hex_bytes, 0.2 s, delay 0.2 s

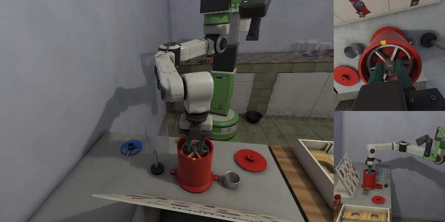R 70 380 381, 0 100 0, -98 0 21, 30. Base. Camera 536, -4 51 86, 100 7 0

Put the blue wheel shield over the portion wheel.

7FC7FD7D1800800800997800800800
